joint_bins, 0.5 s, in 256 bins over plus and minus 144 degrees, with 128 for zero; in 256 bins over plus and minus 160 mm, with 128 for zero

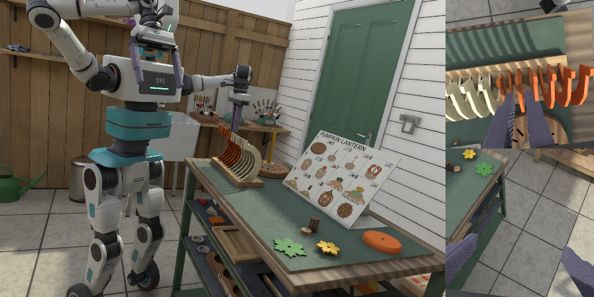R joints 153 51 -112 113 107 -90 66, 442 -252 401, 49 -9 -87, -17 -99 0, 128. L joints 116 62 -99 119 107 -96 -63, 380 270 215, 1 1 -100, -87 49 -1, 16. Torso joints 401. Base. Camera 1191 -903 459, -57 78 -24, 77 61 16

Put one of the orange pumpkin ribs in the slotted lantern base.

128 128 128 128 128 128 128 255 126 129 127 129 126 129 128 33 128 128 128 128
